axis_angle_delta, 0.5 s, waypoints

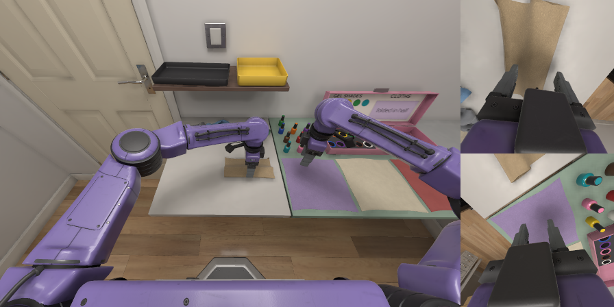R 496 -291 123, 0 0 -100, 94 -34 0, 41. L 509 -83 47, 0 0 -100, -100 4 0, 76. Base. Head 0 50. Camera 127 0 589, 64 0 -77, 0 -100 0

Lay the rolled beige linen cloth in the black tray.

right position: 0.0 0.0 0.0
left position: -0.1 0.0 -3.2; rotation: -0.92 -0.40 -0.02 0.1
base: 0.0 0.0 0.0
